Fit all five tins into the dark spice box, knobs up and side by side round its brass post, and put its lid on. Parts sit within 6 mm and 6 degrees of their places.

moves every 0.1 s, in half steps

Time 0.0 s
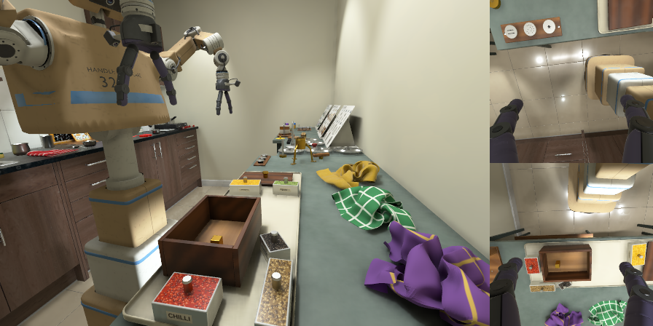C514 R451495375500600500533500594126t500426646i500574647e407412344 L477506531500600500467500406126t500575646i500426647e441414568

R497498499 L497496499
B503500505
B511500519
B521499536
B530499552
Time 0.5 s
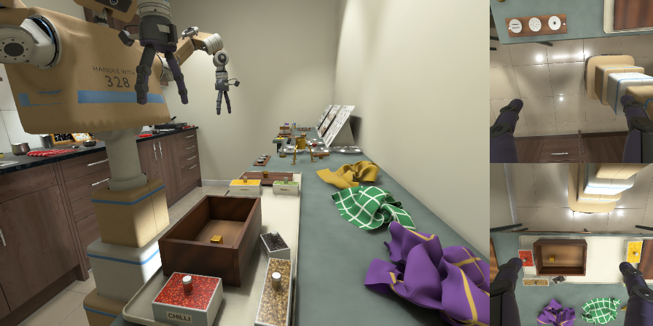C514 R462495378500600500526500596126t500426646i500574647e417412344 L476506536500600500473500404126t500575646i500426647e440414569

B536500561
L499498498 B539500565
B535500560
B529499551
B521499536
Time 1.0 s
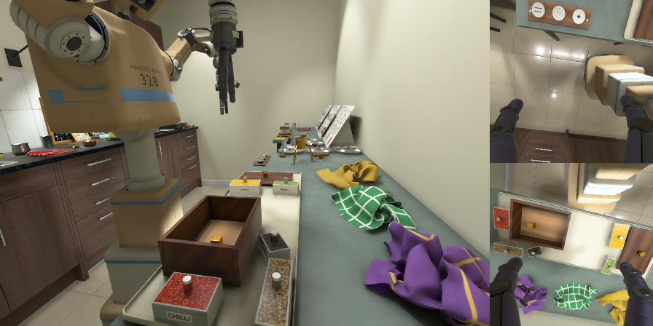C514 R493495390500600500506500600126t500426646i500574647e455411348 L474506547500600500494500400126t500575646i500426647e430414573

B511500518
hold
hold
hold
hold
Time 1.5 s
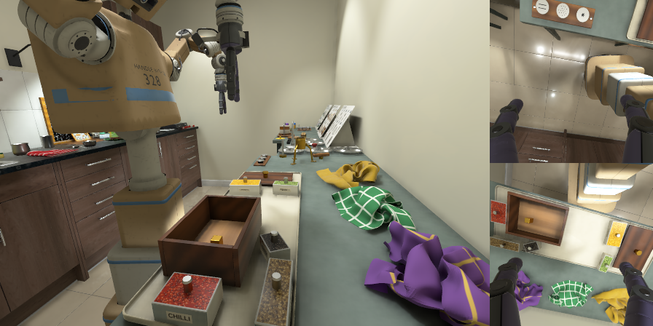C514 R495495392500600500504500600126t500426646i500574647e461411349 L473506549500600500496500400126t500575646i500426647e429414574

hold
hold
hold
hold
R493504483500494500500t500510500i500490500
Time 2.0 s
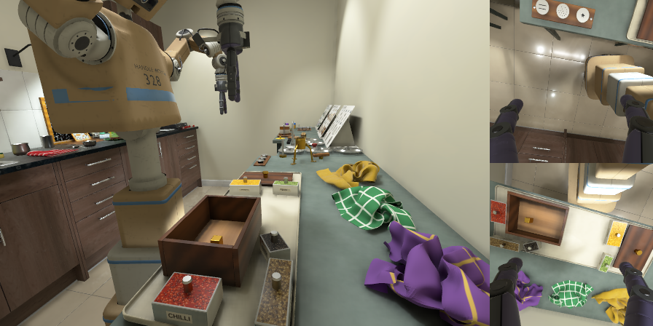C514 R495495392500600500504500600126t500426646i500574647e461412349 L474506549500600500496500400126t500575646i500426647e429414574

R490514467500484500500t500512500i500488500
R485522450500472500500t500511500i500489500
R480528435500464500500t500508499i500490499
R475534419500458500500t500506500i500489500
R470540406500456500500t500505500i500489500
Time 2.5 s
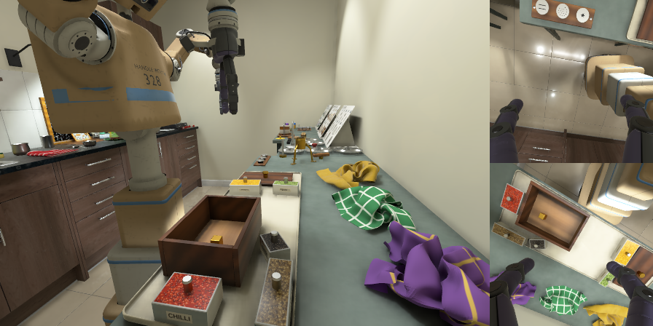C514 R491503376500600500475500597095t500443646i500554647e457416338 L474506549500600500496500400126t500575646i500426647e429414574

R467544398500456500500t500506500i500488500e458532428
R466546396500456500500t500507500i500489500e453534432
R466550394498454500500t500508500i500489500
R468552396498454498500t500508500i500488500
R469554398498456498500t500508500i500488500
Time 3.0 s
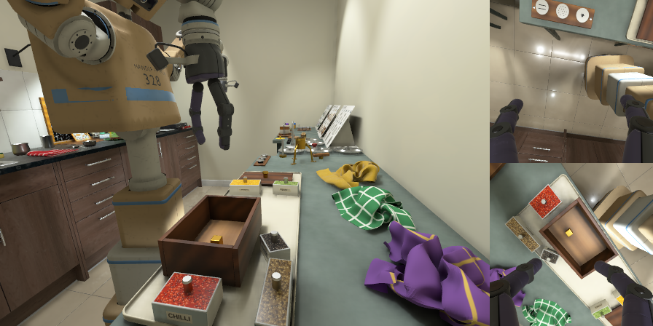C514 R484516349500600501439499579067t500454646i500537647e445426319 L474506548500600500496500400126t500575646i500426647e429414574

R469558402498456500500t500508500i500488500
R472566406498456500500t500508500i500488500e455570454
R473572411498456498500t500511500i500489500e458578461
R477578421498456498500t500512500i500494500e464572470
R479582433498454498500t500512500i500496500e474564480
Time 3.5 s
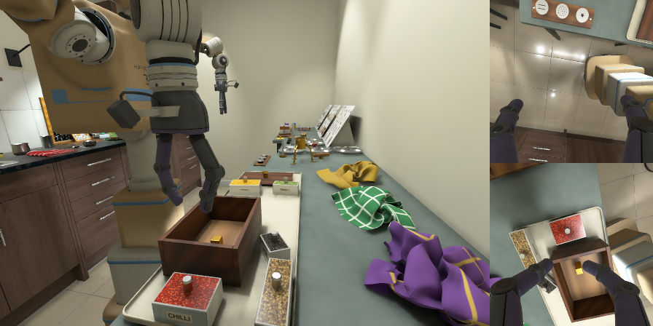C514 R478535327499600501413499550037t500469646i500523647e433444308 L474506548500600500496500400126t500575646i500426647e429414574

R485576454498456498500t500509500e488554488
R491570471498460498500t500506498i500488496e497544493
R495554485498470498500t500505500i500499500e504528497
R499538494498478498500t500506498i500492497e506520499
R500518500500488498500t500502501i500505502
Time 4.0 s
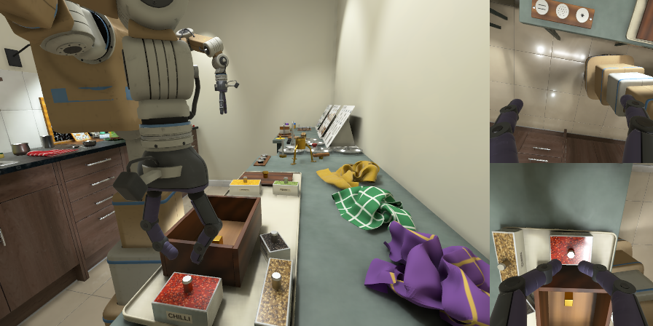C514 R476550321499600500403499523019t500480645i500515645e432454306 L474506548500600500496500400126t500575646i500426647e430414574

Ri500504501
hold
hold
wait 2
R498494502
hold
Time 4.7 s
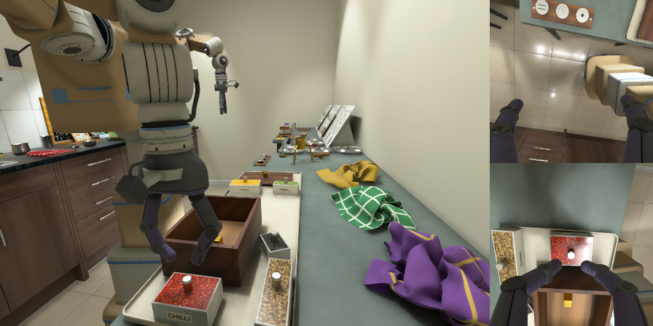C514 R476550321500600500403500522025t500479646i500520646e431455306 L474506548500600500496500400126t500575646i500426647e430414574

hold
hold
R498510502
R500524502e511516502
R498536500e513524504
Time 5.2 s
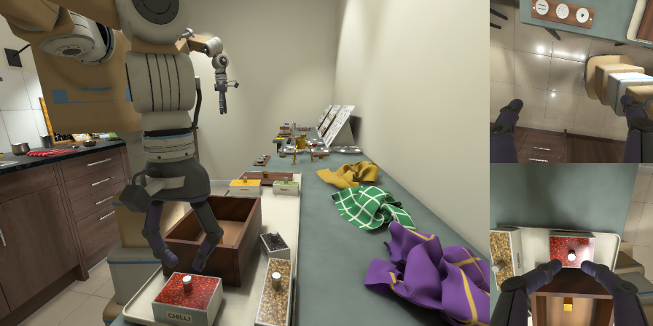C514 R476554321500600500403500523025t500479646i500520646e432456306 L474506548500600500496500400126t500575646i500426647e429414574

R498538500e511524504
R498534500
R498526500
R498512500
hold
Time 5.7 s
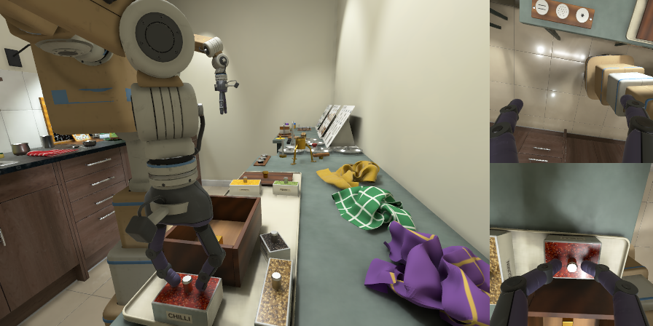C514 R476561321500600500403500523025t500479646i500520646e434460307 L474506548500600500496500400126t500575646i500426647e429414574

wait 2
Rt500506500i500495500
hold
Rt500506500i500495500
Rt500506500i500495500
Rt500506500i500495500
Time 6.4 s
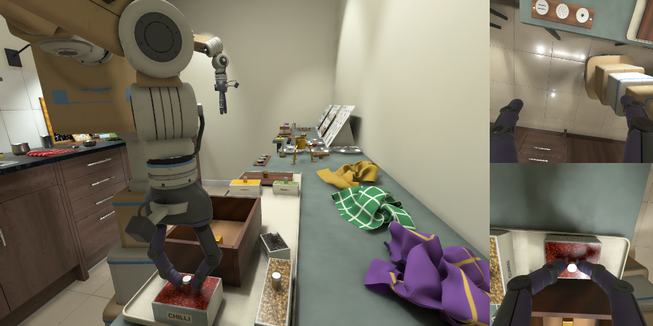C514 R476561321500600500403500522012t500486646i500515647e434460307 L474506548500600500496500400126t500575646i500426647e429414574

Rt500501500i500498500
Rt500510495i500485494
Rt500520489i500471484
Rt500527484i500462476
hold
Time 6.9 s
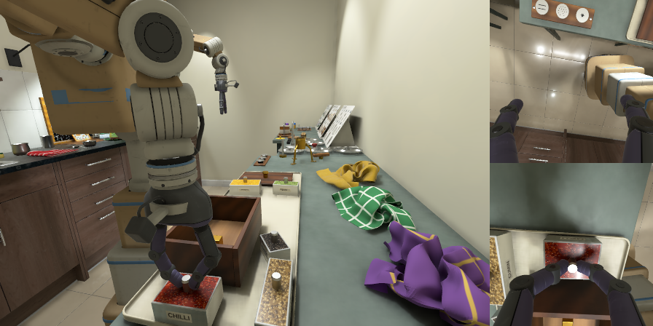C514 R476561321500600500403500523006t500490645i500513646e434460307 L474506548500600500496500400126t500575646i500426647e429414574

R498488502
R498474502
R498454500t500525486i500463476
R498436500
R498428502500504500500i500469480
